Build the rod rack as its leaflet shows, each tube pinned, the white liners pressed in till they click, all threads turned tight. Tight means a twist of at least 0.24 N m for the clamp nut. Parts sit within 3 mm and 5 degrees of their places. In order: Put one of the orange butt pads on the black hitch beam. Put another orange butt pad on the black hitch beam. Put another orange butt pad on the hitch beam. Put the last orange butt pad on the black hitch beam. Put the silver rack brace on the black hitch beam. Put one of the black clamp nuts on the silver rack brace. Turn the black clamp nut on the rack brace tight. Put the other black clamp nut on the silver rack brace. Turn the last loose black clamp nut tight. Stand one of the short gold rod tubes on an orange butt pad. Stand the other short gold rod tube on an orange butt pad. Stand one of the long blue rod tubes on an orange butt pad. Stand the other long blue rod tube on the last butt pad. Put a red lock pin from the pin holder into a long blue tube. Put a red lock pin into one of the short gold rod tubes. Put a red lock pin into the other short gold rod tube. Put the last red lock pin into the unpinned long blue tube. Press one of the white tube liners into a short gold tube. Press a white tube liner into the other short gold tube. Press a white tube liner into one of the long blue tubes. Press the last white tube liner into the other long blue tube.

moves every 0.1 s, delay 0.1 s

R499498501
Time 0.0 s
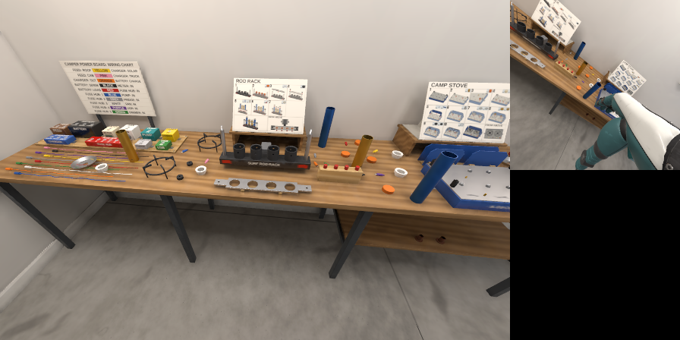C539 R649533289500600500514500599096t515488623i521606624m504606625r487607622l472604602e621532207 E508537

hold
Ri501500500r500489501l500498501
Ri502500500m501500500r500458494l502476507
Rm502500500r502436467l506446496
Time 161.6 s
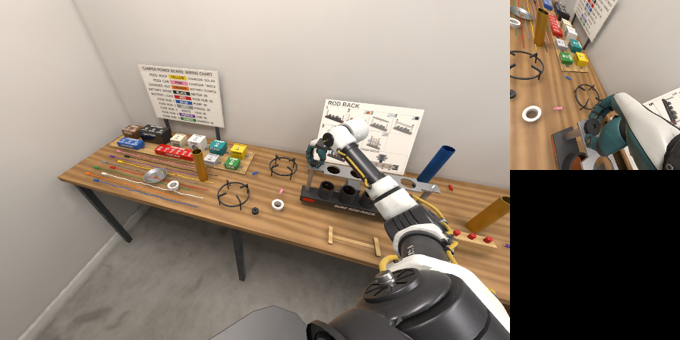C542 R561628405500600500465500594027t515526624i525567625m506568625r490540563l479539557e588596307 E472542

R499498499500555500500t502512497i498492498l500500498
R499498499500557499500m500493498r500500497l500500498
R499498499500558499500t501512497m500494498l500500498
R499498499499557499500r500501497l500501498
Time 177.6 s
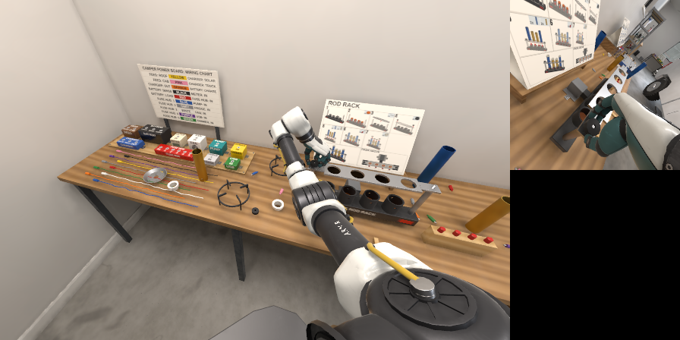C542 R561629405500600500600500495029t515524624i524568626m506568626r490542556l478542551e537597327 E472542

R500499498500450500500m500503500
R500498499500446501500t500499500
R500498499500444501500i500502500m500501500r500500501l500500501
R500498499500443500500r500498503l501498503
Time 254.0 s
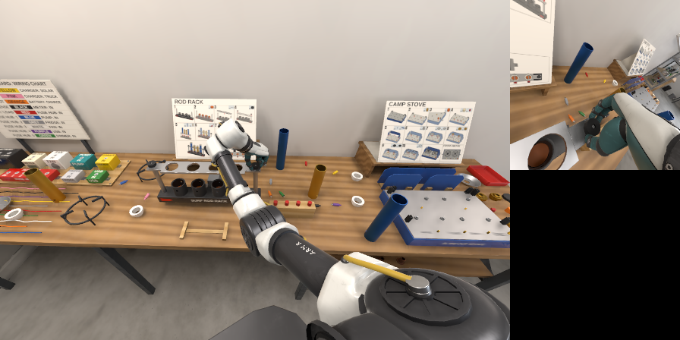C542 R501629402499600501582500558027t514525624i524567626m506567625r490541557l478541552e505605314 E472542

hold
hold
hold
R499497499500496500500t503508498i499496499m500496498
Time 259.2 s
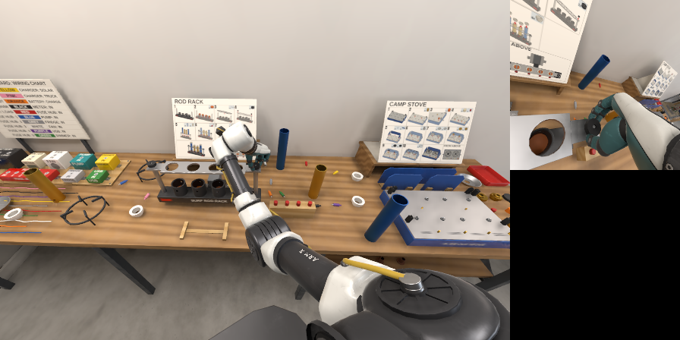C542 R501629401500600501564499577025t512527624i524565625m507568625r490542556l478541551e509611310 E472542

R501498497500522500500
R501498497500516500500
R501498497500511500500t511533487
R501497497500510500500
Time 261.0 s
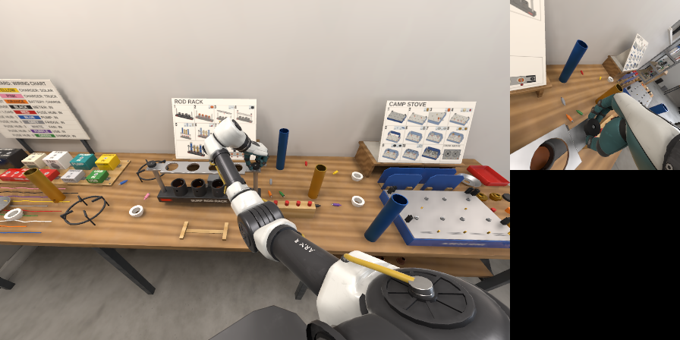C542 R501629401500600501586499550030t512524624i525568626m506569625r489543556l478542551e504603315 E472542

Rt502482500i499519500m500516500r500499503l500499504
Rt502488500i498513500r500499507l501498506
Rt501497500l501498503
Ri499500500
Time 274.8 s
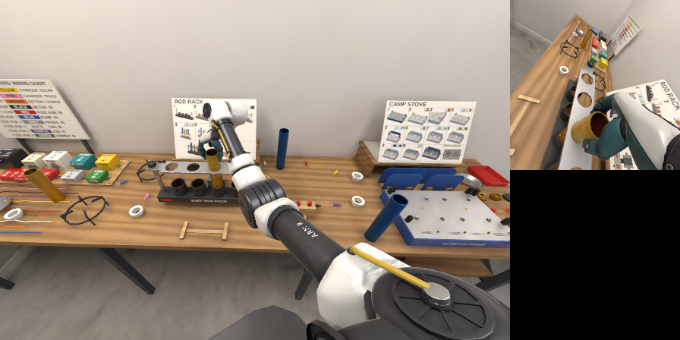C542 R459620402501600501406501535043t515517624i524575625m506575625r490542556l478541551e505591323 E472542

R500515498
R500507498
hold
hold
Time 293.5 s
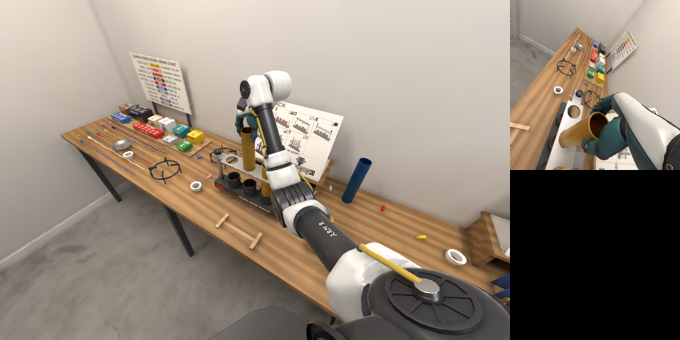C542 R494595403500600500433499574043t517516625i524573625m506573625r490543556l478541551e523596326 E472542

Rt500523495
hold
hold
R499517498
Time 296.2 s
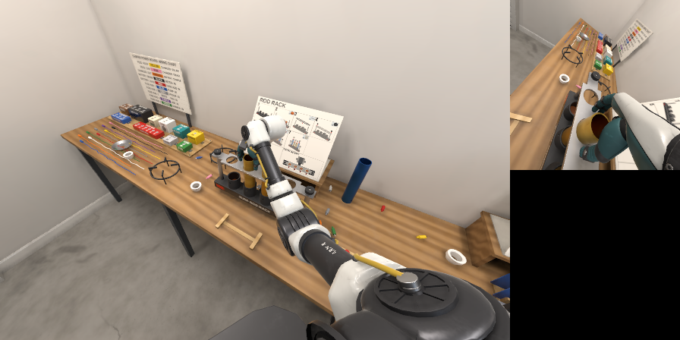C542 R494627403501600500433500574069t515504624i524588626m506588626r490541560l478539555e528611316 E472542

Rr500500502l500501503
Rt500501500r500500502
Rr500500502
R500489498r500500502l501500501
R500474498r500500502l501500501
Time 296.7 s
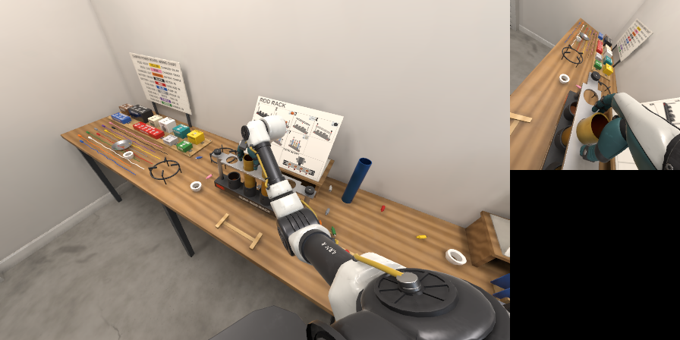C542 R494626403501600500433500574067t515506624i524588626m506588626r490541563l478540558e528611316 E472542

R505462499500503500500r500500502
R515462499500508500500l500499501
R528470500500514500500
R539481500500519500500
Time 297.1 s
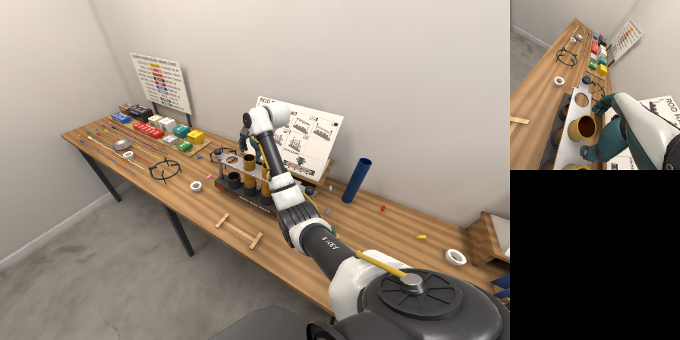C542 R497614403501600501438500579067t515506624i524588626m506588626r490541565l479539559e528608319 E472542

R545489500500521500500
R546493500500521500500
R546494500500521500500
R546495500500522500500
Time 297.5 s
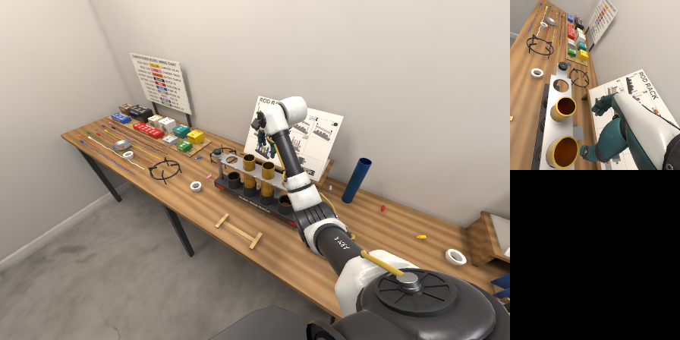C542 R514610404500600500462500592067t515506624i524588626m506588626r490541566l478539560e539608319 E472542

R546496500500522500500
R546496500500522500500
R546497500500521499500
R546497500500521499500
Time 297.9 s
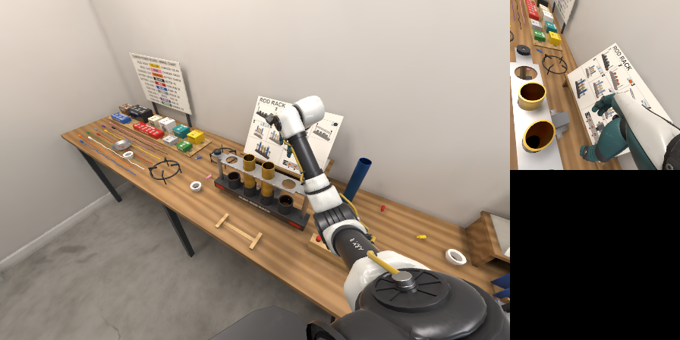C542 R532609404500600500491500600067t515506624i524588626m506588626r490541566l478539560e551608318 E472542

R546498500500521500500
R546498500500522500500
R546499500500522500500
R546499500500522499500
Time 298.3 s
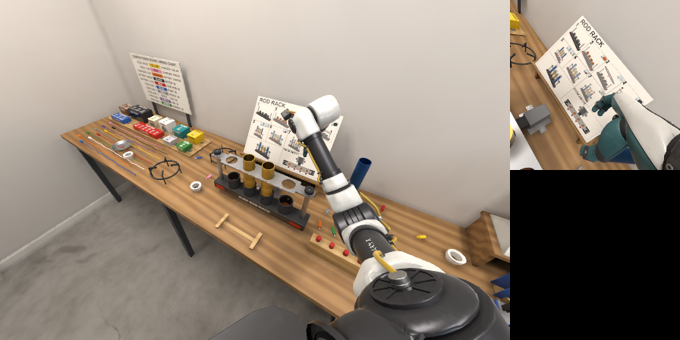C542 R550609405500600500519500598067t515506624i524588626m506588626r490541566l478539560e563606317 E472542

R547500499500521499500
R546499500500521499500
R547500500500521500500
R545500500500521500500
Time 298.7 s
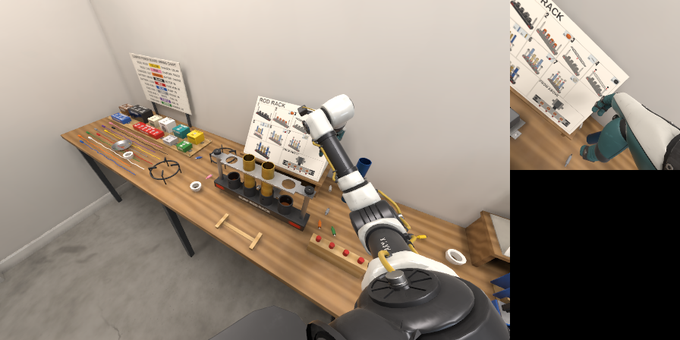C542 R568610406500600500546500589067t515506624i524588626m506588626r490541566l478539560e572602315 E472542

R546501500500522500500
R545502500500522499500
R546503500501522499500
R545503500501521499500
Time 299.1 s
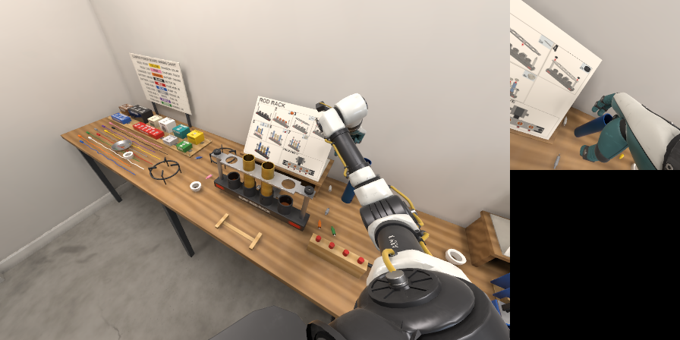C542 R586611406500600499570500572067t515506624i524588626m506588626r490541566l478539560e577597315 E472542

R545505500500521500500
R544507500500521500500
R543511500500522500500
R541515500500522499500
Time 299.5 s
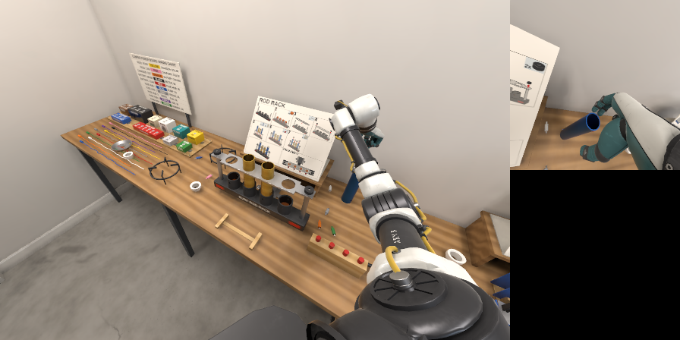C542 R604614407499600500587501549067t515506624i524588626m506588626r490541566l478539560e577594317 E472542

R530515499500517499500
R514509499500509499500
hold
R499498498
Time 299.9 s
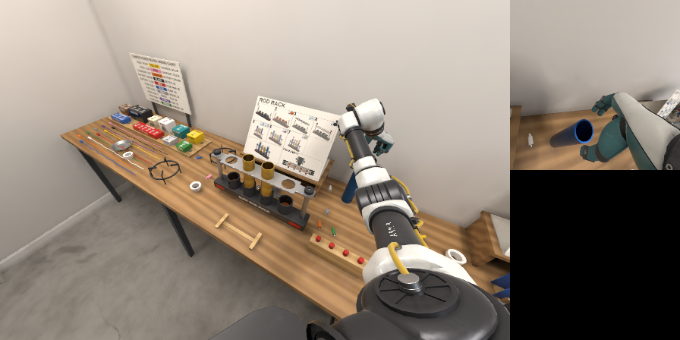C542 R614619407500600499595501531067t515506624i524588626m506588626r490541566l478539560e573590322 E472542

hold
hold
hold
R499516498
R498533498
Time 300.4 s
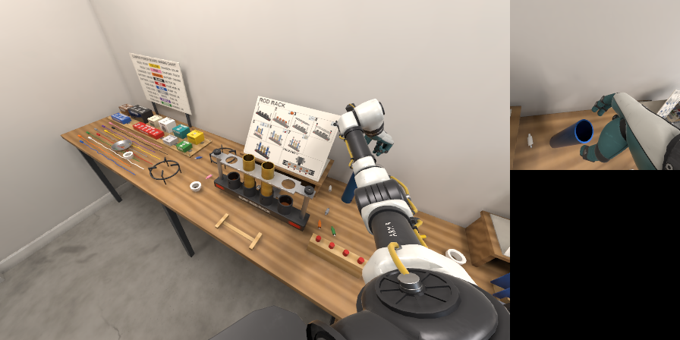C542 R614619407500600499595500531067t515506624i524588626m506588626r490541566l478539560e573590322 E472542

R497541498
R498532498501500500500
R499518498
hold
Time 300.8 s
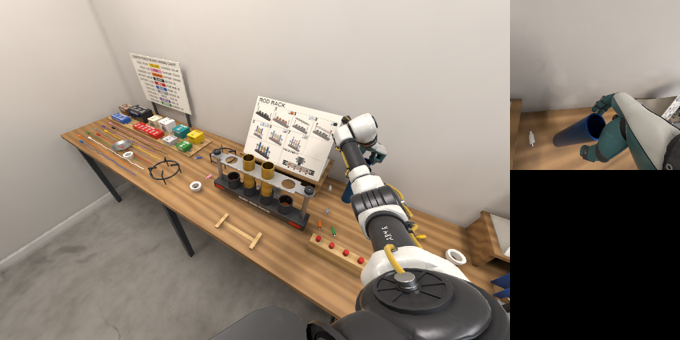C542 R614633407500600499595500531067t515506624i524588626m506588626r490541566l478539560e571595320 E472542

hold
hold
hold
Rt500505500i500496500m500495500
hold
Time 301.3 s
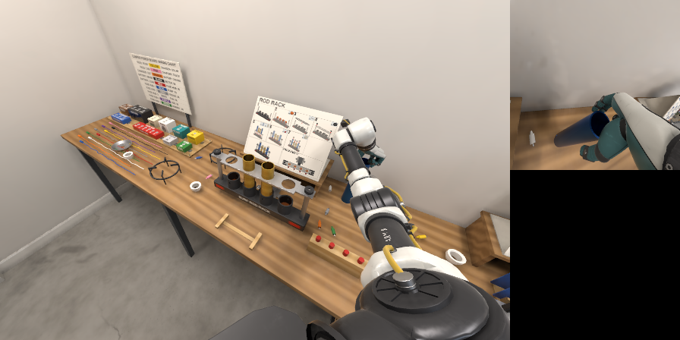C542 R614635407500600500595500531067t515506624i524587626m506588626r490541566l478539560e571595320 E472542

Ri500496500m500495500
Rt500504500i500496500m500495500
Rt500504500i500495500m500495500
Rt500504500i500495500m500495500
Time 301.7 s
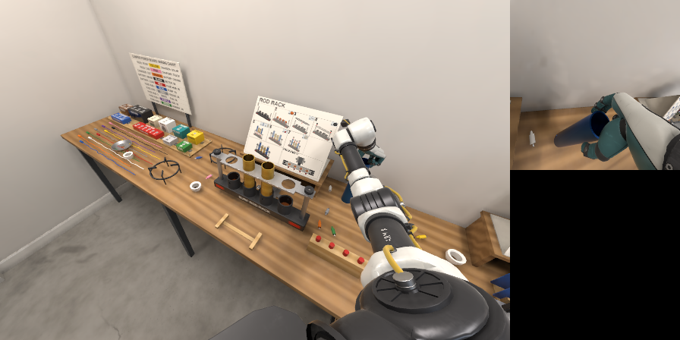C542 R614635407500600500595500531055t515512624i524582626m506581626r490541566l478539560e571595320 E472542

R499498498t500504500i500495500m500495500
Rt500504500i500495500m501495500
Rt500504500i500495500m501494500
Rt500499500i500494500m500500499
Rt500504500i500498500m500498499
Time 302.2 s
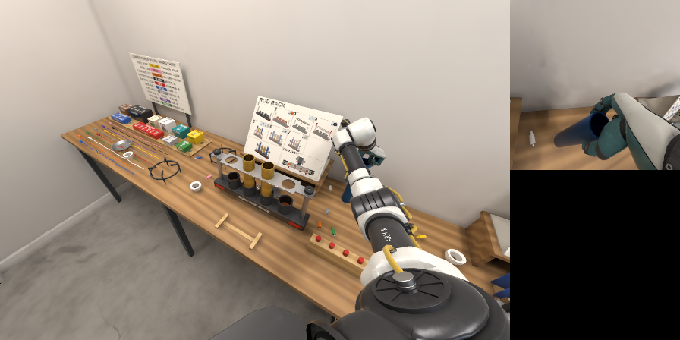C542 R614635407500600500595500531046t515515625i524576626m506576626r490541566l478539560e571595320 E472542

Rt501513498i499495499m499494498r500500498l501501498
Rt501522496i499492498m500490498r500500497
Rt501523495i499490498m500489497l501501497
R499495498t501523495i499488498m500488497r500500497
R499480498m500487497r500500497l500500498
R499462498500499500500l500500498
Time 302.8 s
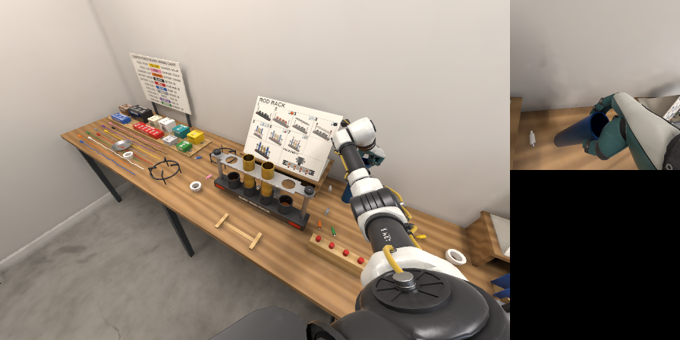C542 R614635407500600500595500531043t515517624i524574626m506575625r490541562l479540556e571595320 E472542

R500446498501494499500r500500497l500500498
R500440497501488499500
R499437496502482500500t502523495r500501497l500501498
R498436497502480500500
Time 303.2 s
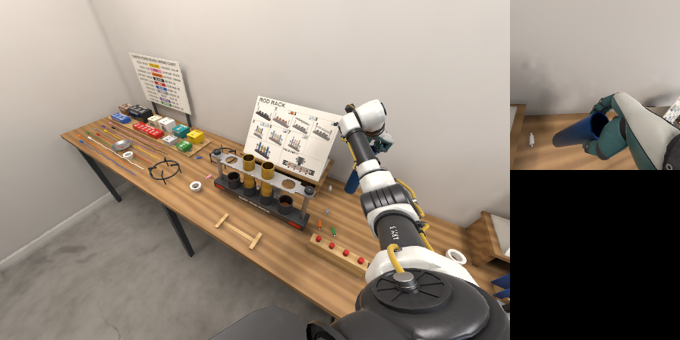C542 R614616407501600501591499541043t515517624i524574626m507575626r490540559l479540554e576592319 E472542

R496438497502479500500
R492438498502479500500r499501498l500501498
R487439498502478500500
R481441498502478500500
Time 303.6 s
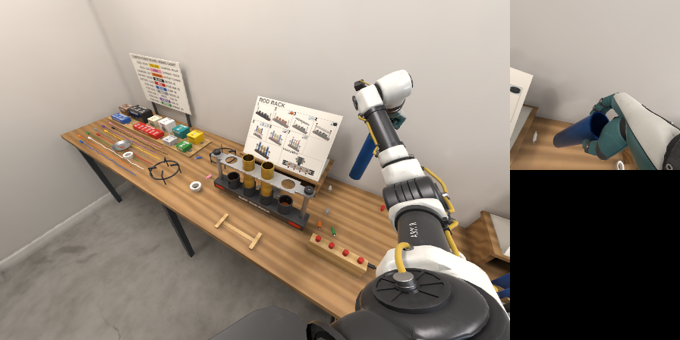C542 R612593407500600504576497564043t515517624i524574626m507575626r490542557l478541552e585583317 E472542

R473446498502479500500
R465450499502479500500
R457457499502479500500
R451463499502479500500
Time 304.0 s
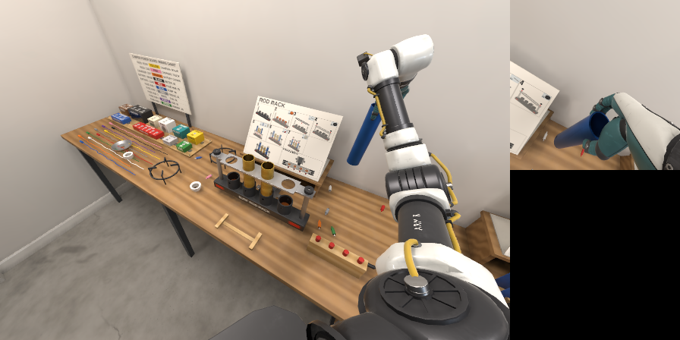C542 R603575407500600506558496581043t515517624i524574626m507575626r490542556l478542551e584577320 E472542

R447470499502479500500
R445475499501479500500
R444480499502478500500
R442482499502478500500
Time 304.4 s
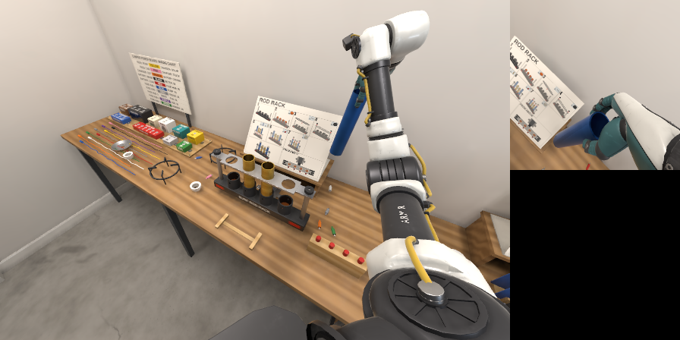C542 R581563407498600508529493595043t515517624i524574626m507575626r490542556l478542551e575576327 E472542

R442486499502479500500
R441487499502479501500
R441489499502479500500
R441490499502479500500
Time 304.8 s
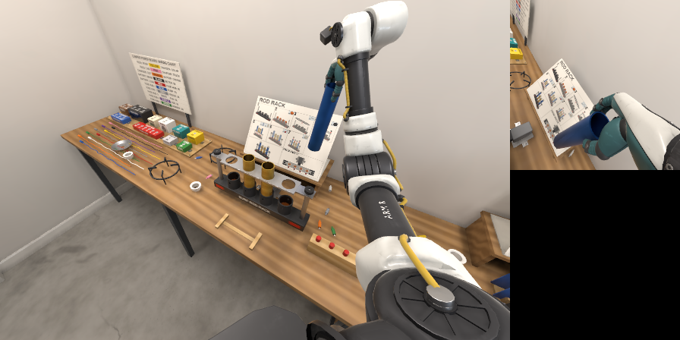C542 R559558408495599509501491600043t515517624i524574626m507575626r490542556l478542551e563576332 E472542

R440492499502479500500
R440493499502479500500
R442494499502479500500
R441495499502478500500
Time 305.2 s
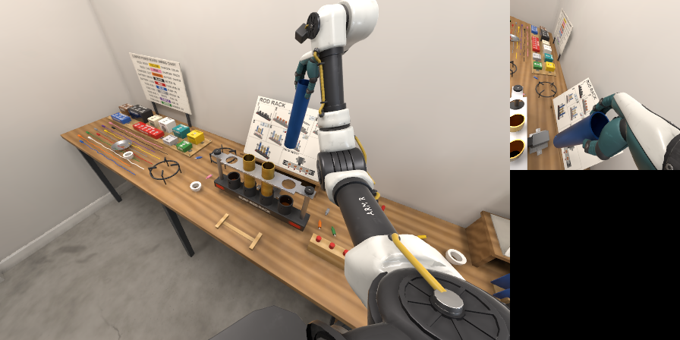C542 R536556408493599510473488596043t515517624i524574626m507575626r490542556l478542551e549576335 E472542

R441496499502479501500
R441496499502479501500
R441498499502479500500
R441499499502478500500
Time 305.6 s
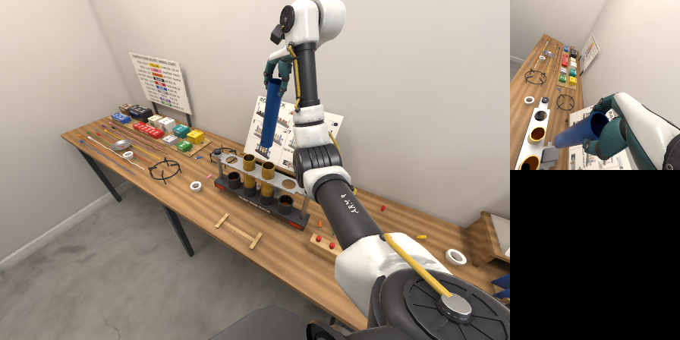C542 R516556408491599510450487586043t515517624i524574626m507575626r490542556l478542551e535574336 E472542

R441502499502479500500t503523496m499487496r500501500
R443506499502479500500
R451518499502479500500
R461527499502480501500
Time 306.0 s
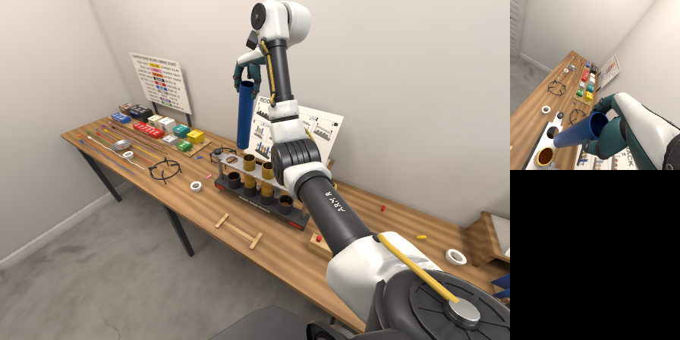C542 R491558409488599509426486565043t516516625i524574626m506574626r490543556l478542551e522571336 E472542

R478522499502487501500
hold
R500498498501499500500
hold
